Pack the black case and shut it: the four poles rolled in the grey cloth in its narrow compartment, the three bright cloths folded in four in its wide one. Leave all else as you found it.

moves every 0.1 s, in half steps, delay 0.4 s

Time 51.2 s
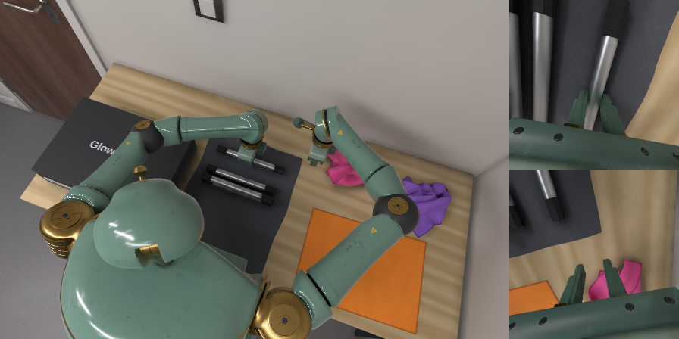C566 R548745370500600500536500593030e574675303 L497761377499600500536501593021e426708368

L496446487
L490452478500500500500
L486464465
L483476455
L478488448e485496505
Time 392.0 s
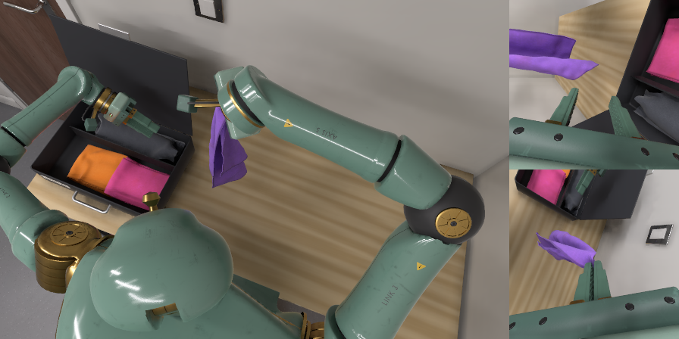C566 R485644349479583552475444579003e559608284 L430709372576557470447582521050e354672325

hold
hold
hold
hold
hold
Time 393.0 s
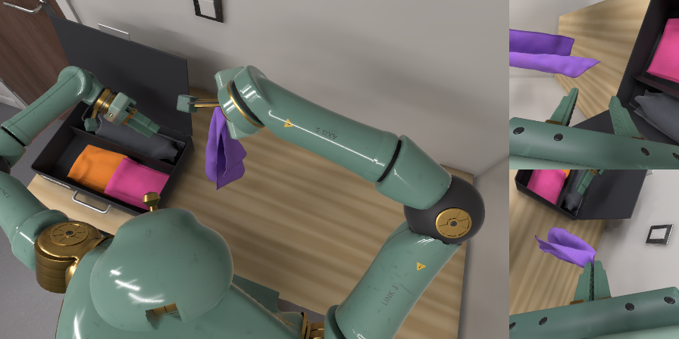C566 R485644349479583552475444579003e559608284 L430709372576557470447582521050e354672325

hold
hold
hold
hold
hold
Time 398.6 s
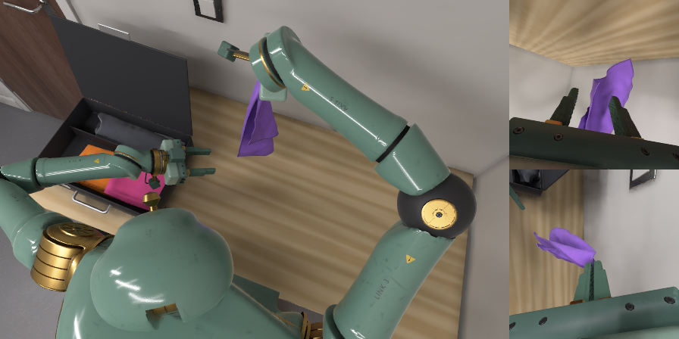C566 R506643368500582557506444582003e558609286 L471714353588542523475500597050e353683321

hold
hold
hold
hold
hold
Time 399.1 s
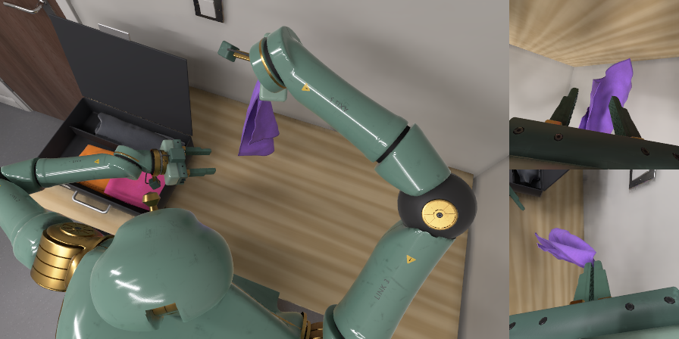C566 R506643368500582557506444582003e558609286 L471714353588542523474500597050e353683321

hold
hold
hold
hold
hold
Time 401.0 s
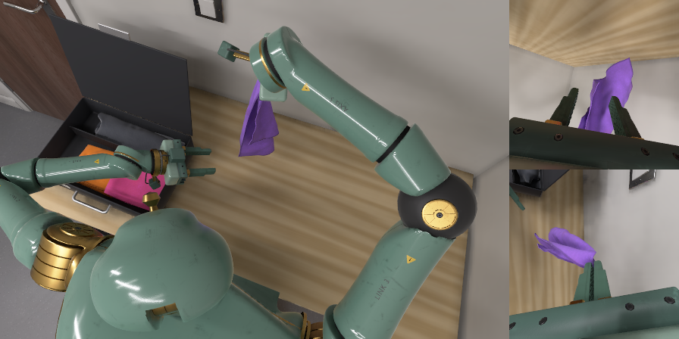C566 R506643368500582557506444582003e558609286 L471714353588542523474500597050e353683321

L513502502500500500503
L522504508
L529504511501500502495e526526521
L535504511e533528523
L537506511
L535508511
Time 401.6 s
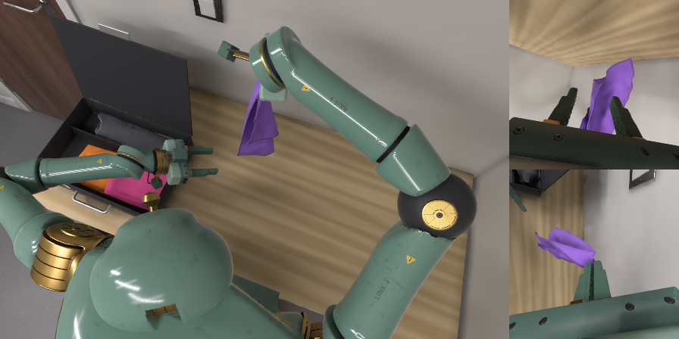C566 R506643368500582557506444582003e558609286 L473714353588542523475500597053e354685321

L535508511500500500497
L535510511500500500507
L535510509
L532512508
L530512507
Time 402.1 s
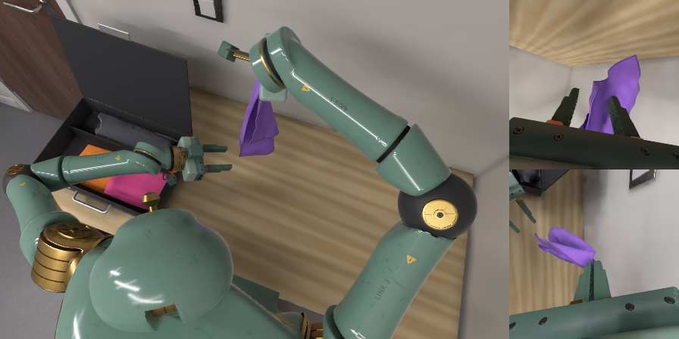C566 R506643368500582557506444582003e558608286 L482716357587543523475500597045e363693327

L521510506
L514506504500498500503
hold
L502500499500500500494
hold
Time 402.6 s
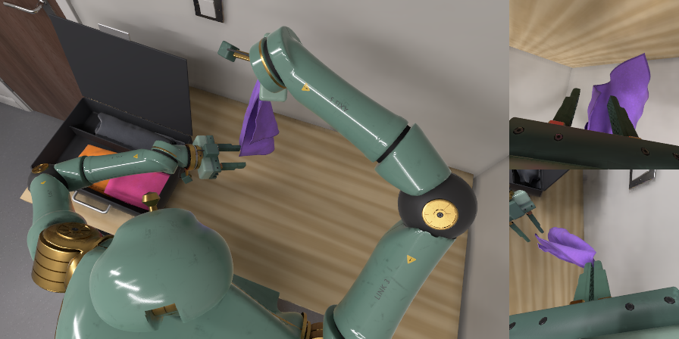C566 R506643368500582557506444582003e558608286 L492720359588543523475500597045e373700331

hold
hold
hold
L499498498502500499486
hold
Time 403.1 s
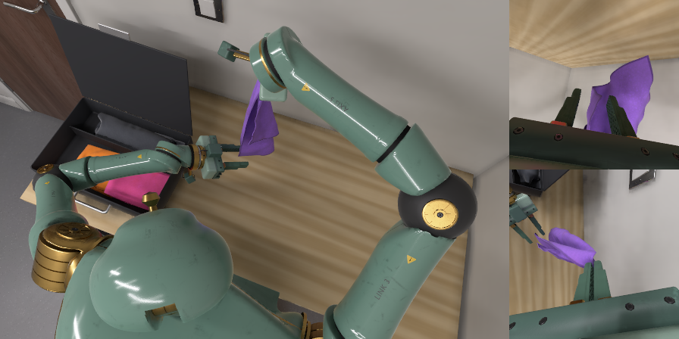C566 R506643368500582557506444582003e558608286 L493720360587543523474500597042e375702331

L499500498500500500500
hold
L500500500500500500486
hold
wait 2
L499498498500500500486
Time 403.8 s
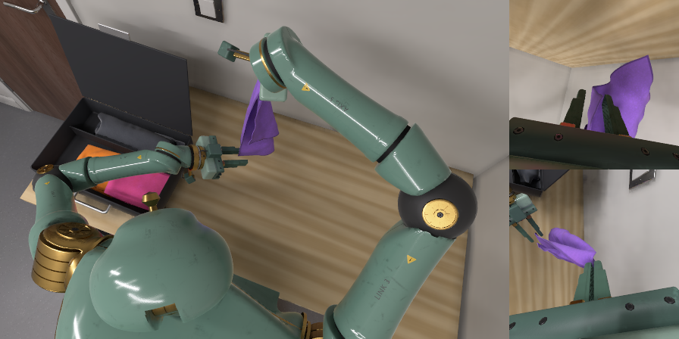C566 R506643368500582557506444582003e558608286 L493721360587542523474500597015e375702331

hold
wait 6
R503500497 L498496501499500503500
R509504495498502501500 L497492503500502506500
R516508490495502504500 L495486504502506512500
R521510489494504506500 L494480506501508516500
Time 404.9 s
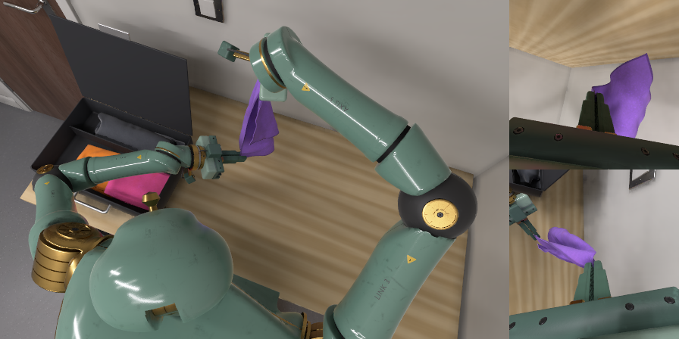C566 R506643368500582557506444582003e558608286 L493720360588542523474500597002e375702331

R525512487494504506500 L492476509500508519500
R527514487493504504500 L492476509499508522500
R527512487493504504500 L492474507501508521500
R525512487491504505500 L492474507501510521500
R525512485492504507500 L491474509501510521500
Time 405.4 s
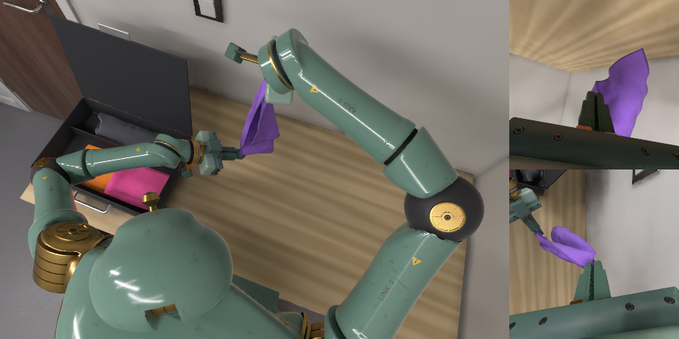C566 R510645367499584554509446584003e561609285 L492718361585549521478497597002e375697335

R527512485494504506500 L491476509501508521500
R527512487493504504500 L492476509500508519500
R527512487491504505500 L491474509500508519500
R525512487492504507500 L489474510501508521500
R525512485494504506500 L491474509501508521500
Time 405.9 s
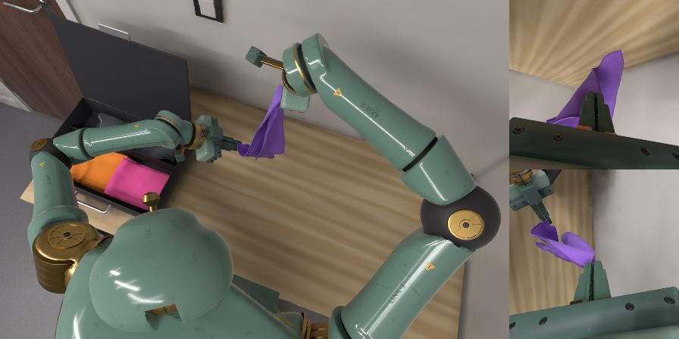C566 R518649363496588548515453587003e569612282 L489710364574566514487494599002e379684344

R527512485493504504500 L492474509501510521500
R527514487493504504500 L491476509501510521500
R525516487491504505500 L491476509501508521500
R523516486491504505500 L490478508501508521500
R523518488493504504500 L494480506503508520500
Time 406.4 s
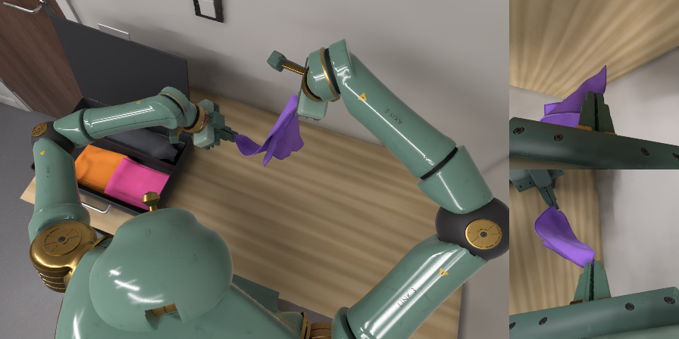C566 R524652360493590543520459589003e573615280 L487704366562578509495492600002e383677348

R523520488494504502500 L496482506504506520500
R521522489496504499500 L497484505506506519500
R521524489495504497500e509504491 L497486505508508518500
R519526487493504498500e508502491 L497488503508508518500
R519526487493504498500 L497488503507508521500
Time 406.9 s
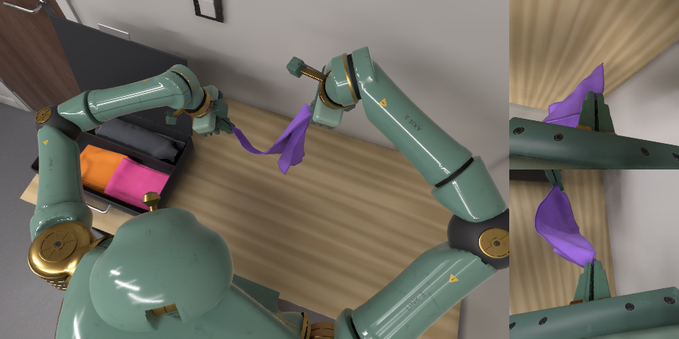C566 R531657357490593537525467591003e579618278 L484698369547588505505492600002e390667352

R521526489493506498500 L499488503507508521500
R521528489494506500500 L499488503508506518500
R520528489496504499500 L499488503508506518500
R520526489495504497500 L499486504506508519500
R519526487493504498500 L499486503506508519500
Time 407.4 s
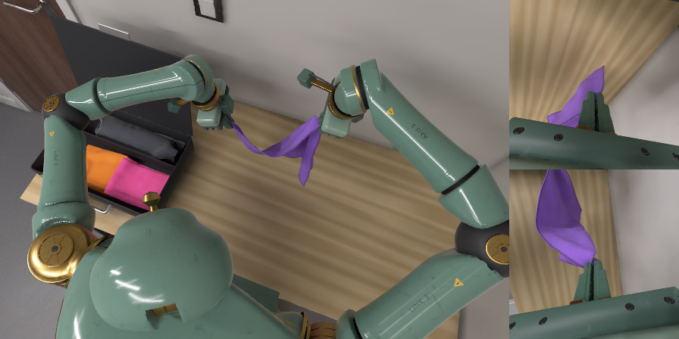C566 R538665354493595531528472592003e582620276 L483694371528596509515487598002e400658355

R519528487494504500500 L497488503508508518500
R520528489496504499500 L497488503508508518500
R520526489495504497500 L499486504507508521500
R520526489493504498500 L499486504507506521500
R519526487494506500500 L499486503508506518500
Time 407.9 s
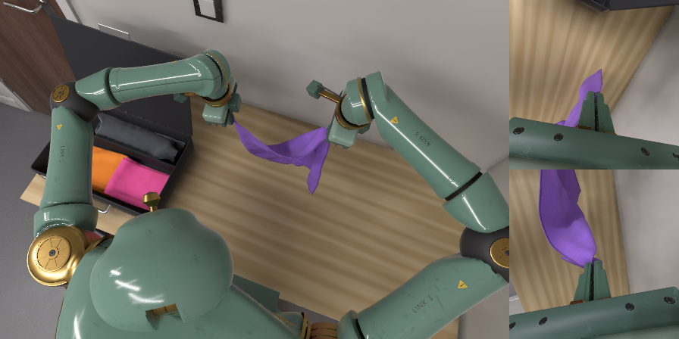C566 R543672351495596527532476592003e585622274 L483691372513598513523484596002e406651356

R519526487496506499500 L499486503508508518500
R518524490495504497500 L499488503508508516500
R514516491 L499490503506506513500
R507510496497502499500 L498494501503504508500
R503504497 L498496501
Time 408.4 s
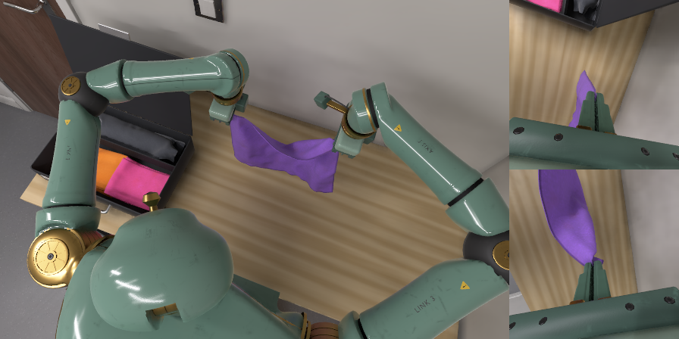C566 R549680348497597522535480591003e587625273 L483687373496598519533483593002e414644355

hold
hold
hold
hold
hold
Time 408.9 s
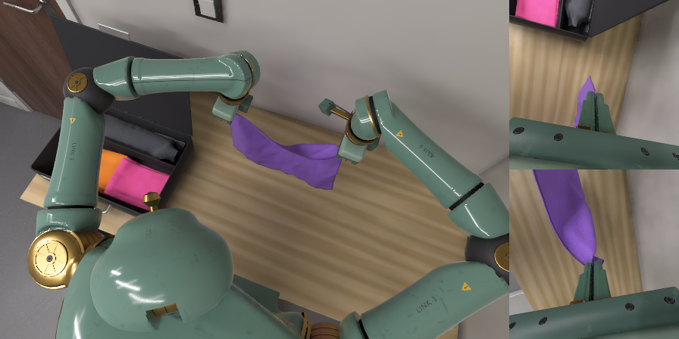C566 R552684347499598519537482591003e589627273 L482685374487596523539483591002e418640354

hold
hold
hold
hold
hold
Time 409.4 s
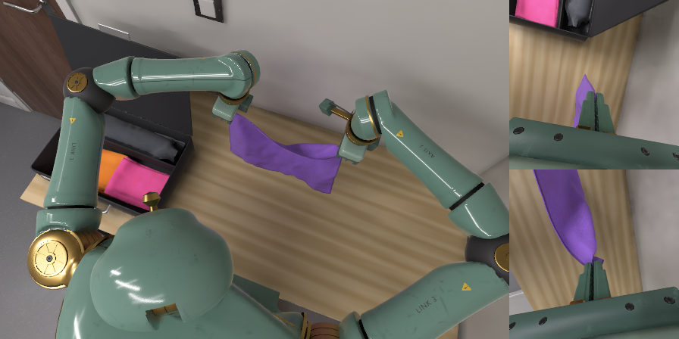C566 R552684347499598519537482591003e589627273 L482685374487596523539483591002e418640354

hold
R500500500
R502500499501500502500 L497500499
R503502497 L496500499
R503502497499500504500 L496500499
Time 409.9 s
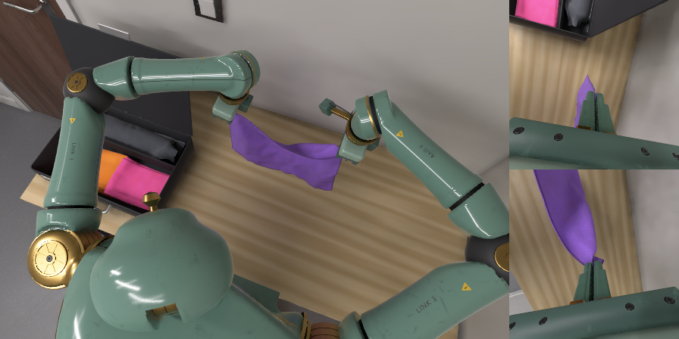C566 R552684347499598519537482591003e589627273 L482685374487596523539483591002e418640354

R503500497 L496500501499500498500
R505500496501500502500 L496502501
R499498498500500500500 L499500498
L501498497
hold
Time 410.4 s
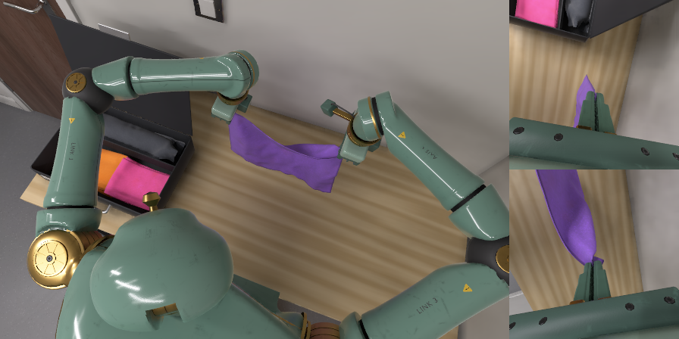C566 R553684347497598520537483591003e590628272 L482685374488596523539483591002e417640354

hold
hold
hold
hold
hold
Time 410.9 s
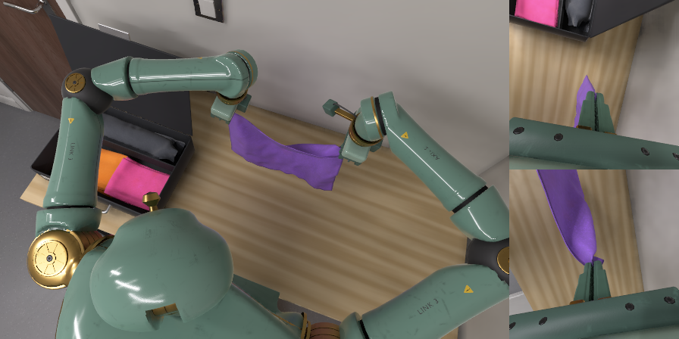C566 R553684346497598520537483591003e590628272 L482686374488597523538483591002e417641354

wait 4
R496500495 L498498494
R494500489 L494500489498500501500
R494500481499500503500 L491500480
R491500473497500503500 L489500474496500501500
R489500468494500502500 L486500471
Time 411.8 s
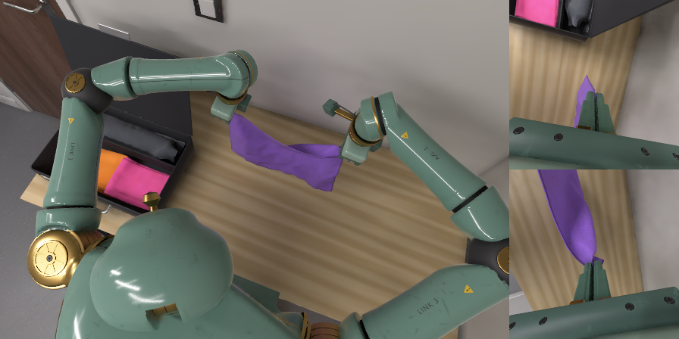C566 R553684346497598520537483591003e590628272 L482686374488597523538483591002e417641354

R487502466 L485500469496500501500
R487502468496500501500 L485502469494498502500
R489500468495498504500 L485502469494498502500
R489500468 L485500469494500500500
R489500468496500501500 L485500469
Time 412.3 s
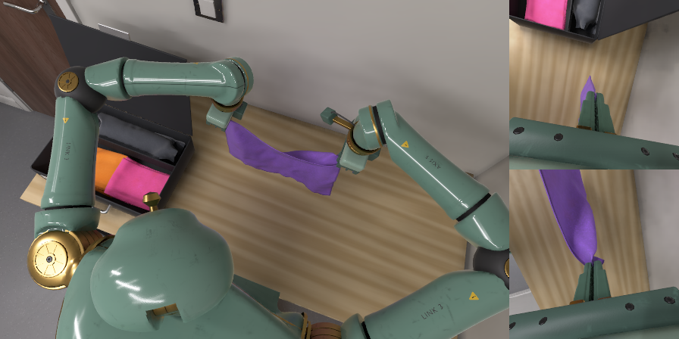C566 R551685340495598517537486592003e591628269 L479686368488597521538485591002e414639354

R487502468494500502500 L485500469496500501500
R487502466494500502500 L485500469494500502500
R489502468496500501500 L485502469494500502500
R489502468496500501500 L485502469496498501500
R489500468494500502500 L485500469496498501500
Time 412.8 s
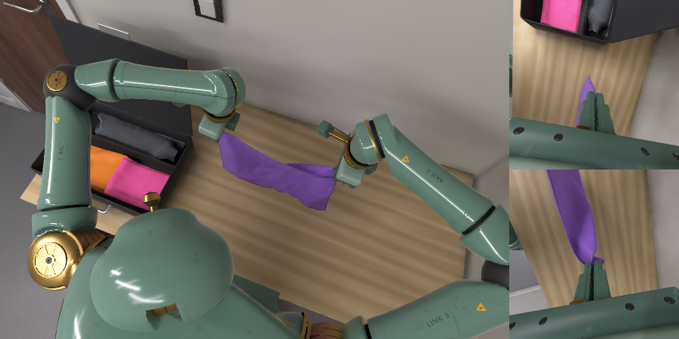C566 R548685331494599514537489592003e594628265 L475686359487598517538489592002e411637353

R489500468494498502500 L485500469494500502500
R487502468 L485502469494500502500
R488502470496500501500 L489502472496500501500
R493500479 L491500480496500501500e494506502
R496500487496500501500 L494498487e496504501
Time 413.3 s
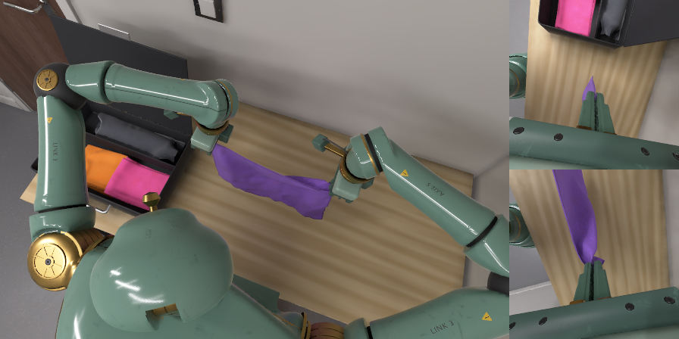C566 R544686322492599510536494593003e596629260 L471687350486598512537494593002e407634352

L496500495
hold
L499500498
hold
hold
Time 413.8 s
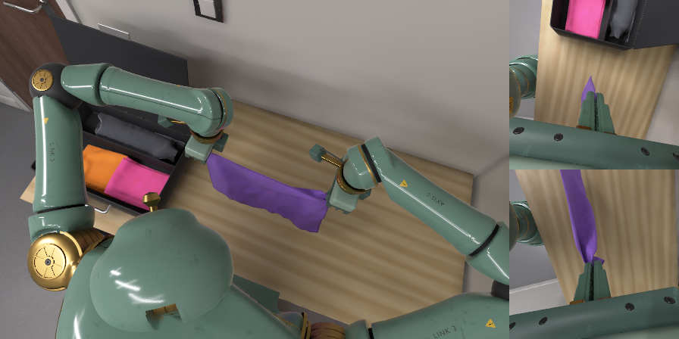C566 R543686317491599507536496593003e596629259 L469687346485598510537496593002e406634352

R499498498
hold
hold
hold
hold
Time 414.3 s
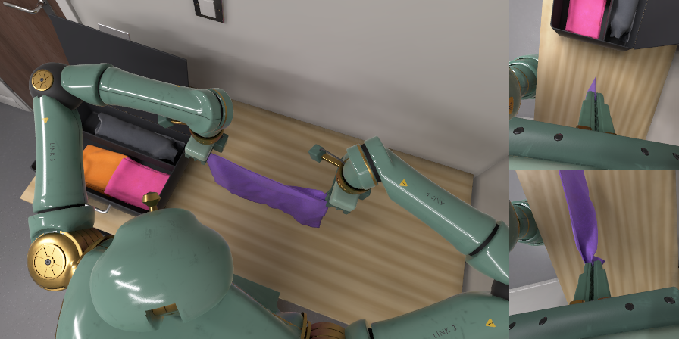C566 R543686317491599507536497593003e596629259 L469687345485598510537497593002e406634352

hold
hold
R500506500 L500504500
R501512502 L501512502498498501500
R504522505496500499500 L502522506496498501500
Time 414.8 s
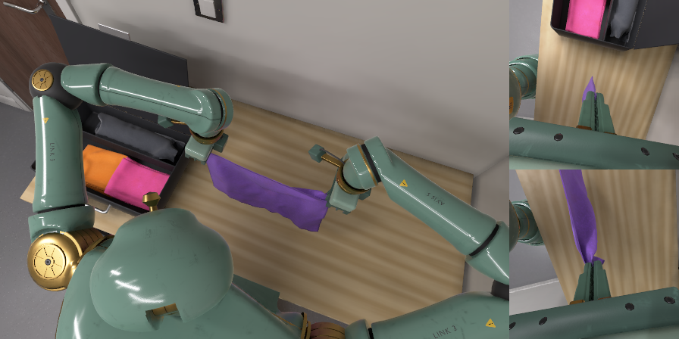C566 R543686317491599507536497593003e596629259 L469687345485598510537497593002e406634352

R505530509494498500500 L503530509496500501500
R506534513 L504534513496500499500
R507534515496500501500 L507534515496500499500
R508532518 L508532516496498501500
R510530522497500499500e494508521 L509532520
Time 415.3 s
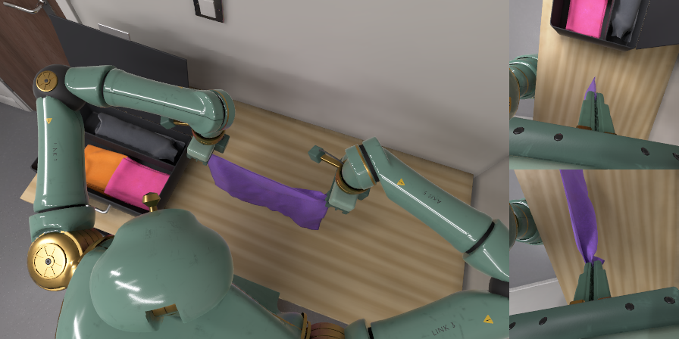C566 R543691318491600504536499593003e596631261 L469692347484598507536499593002e407638353

R510530522496500501500e496508518 L510530524498500501500
R508530525e496510518 L508530525
R510530524498500501500 L510530524498500501500
R510530524498500501500 L510530524498500501500
R510530524498500501500 L510528524498500501500
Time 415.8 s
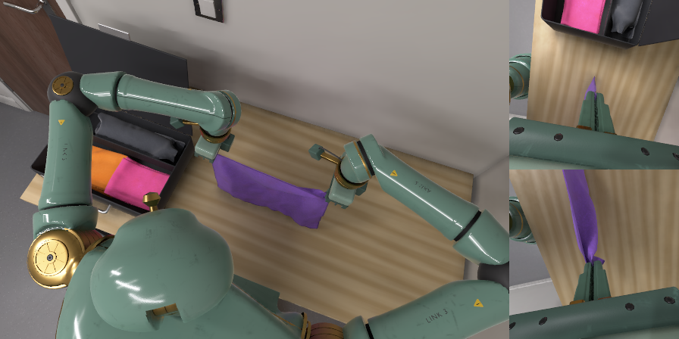C566 R546700324491600501536502593003e595634266 L472701352483598504535502594002e409645355

R510528524498500501500 L510528524498500501500
R511526526 L511526526
R511526528 L511526528
R512524530 L511524528499500498500
R512522530 L512522530
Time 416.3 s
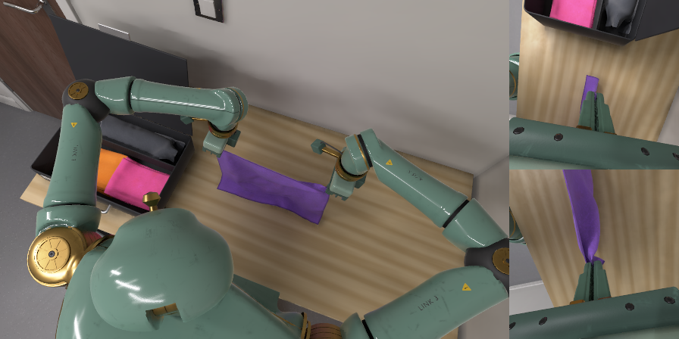C566 R548708330490599499536505593003e594638271 L474709359482598502535505593002e412651356

R512522530 L510524530
R512524530 L512524530
R512524530 L513524532
R512522530 L512524530
R512522530 L512522530
